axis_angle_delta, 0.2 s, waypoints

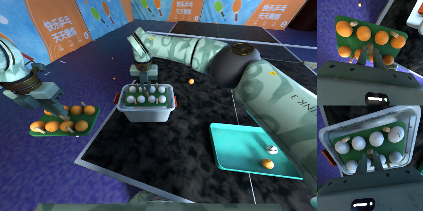R 570 62 950, 1 0 -100, 2 -100 0, 19. L 399 360 989, 0 0 -100, 2 -100 0, 19. Base. Head 0 50. Camera 172 0 1300, 64 0 -77, 0 -100 0

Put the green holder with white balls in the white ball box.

right position: 0.0 -0.1 -4.2; rotation: 0.10 -0.16 0.98 0.3; gripper: 0.0
left position: 0.0 0.0 0.1; gripper: 0.0
base: 0.0 0.0 0.0
